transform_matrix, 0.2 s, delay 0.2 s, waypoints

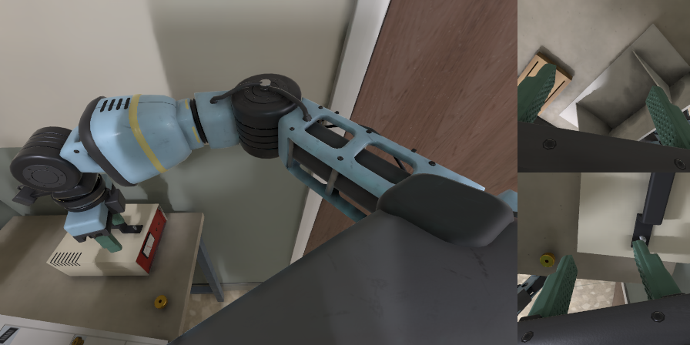R 470 104 162, 4 6 -100, 98 -18 3, 56. L 328 381 322, 1 -1 -100, 0 -100 1, 90. Base. Camera 121 -42 565, 61 -36 -70, -51 -86 0
right matrix: 0.177 0.984 0.038 0.470 0.982 -0.179 0.057 0.104 0.062 0.027 -0.998 0.162; gripper: 0.056
left matrix: 1.000 0.005 0.006 0.328 0.005 -1.000 -0.006 0.381 0.006 0.006 -1.000 0.322; gripper: 0.090
base: 0.000 0.000 0.000

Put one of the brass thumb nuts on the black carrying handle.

right matrix: -0.393 0.919 0.007 0.376 0.919 0.393 0.013 0.083 0.009 0.012 -1.000 0.126
left matrix: 1.000 0.001 0.000 0.329 0.001 -1.000 -0.002 0.381 0.000 0.002 -1.000 0.322
